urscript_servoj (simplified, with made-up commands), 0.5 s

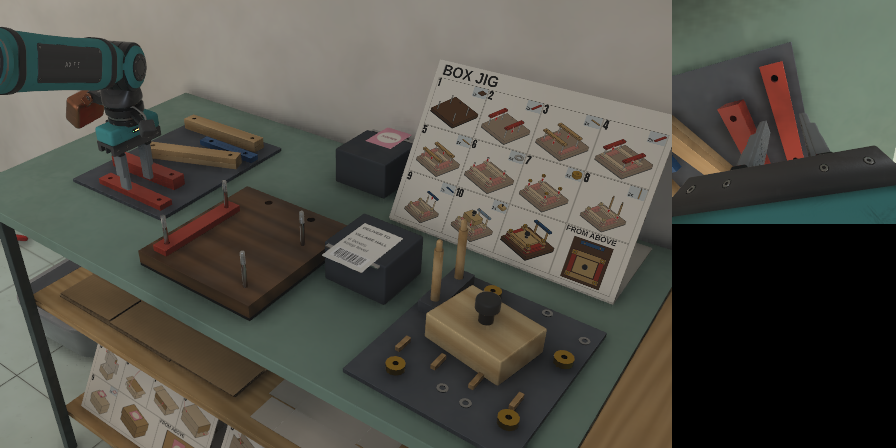R joints -15 4 107 0 69 -66, 656 159 49, 0 0 -100, -99 15 0, 42. Base. Camera -252 -759 730, 74 40 -54, 47 -88 -1
servoj([-0.2628, 0.0665, 1.8724, -0.0035, 1.1989, -1.1514])
rq_move(158)
set_base([0.000, 0.000, 0.0000])

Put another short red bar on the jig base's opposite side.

servoj([-0.2629, 0.0692, 1.8804, -0.0040, 1.1898, -1.1556])
rq_move(151)
set_base([0.000, 0.000, 0.0001])
